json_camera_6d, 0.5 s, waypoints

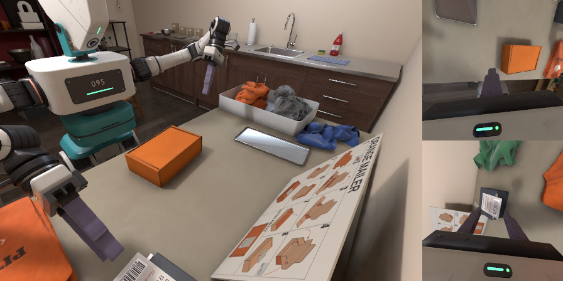R -185 202 352, 64 76 5, -57 44 70, 66. L -23 -210 829, -24 95 22, -31 14 -94, 0. Base. Camera 495, 2 -82 -57
{"right": {"position": [-0.185, 0.202, 0.352], "rotation": [-0.513, 0.475, -0.715, -0.570, 0.435, 0.697], "gripper": 0.066}, "left": {"position": [-0.023, -0.210, 0.829], "rotation": [0.920, 0.296, -0.258, -0.308, 0.138, -0.941], "gripper": 0.000}, "base": [0.000, 0.000, 0.000]}

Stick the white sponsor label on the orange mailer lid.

{"right": {"position": [-0.158, 0.235, 0.354], "rotation": [-0.512, 0.475, -0.716, -0.571, 0.434, 0.697], "gripper": 0.066}, "left": {"position": [-0.022, -0.210, 0.828], "rotation": [0.920, 0.296, -0.258, -0.308, 0.138, -0.941], "gripper": 0.000}, "base": [0.000, 0.000, 0.000]}
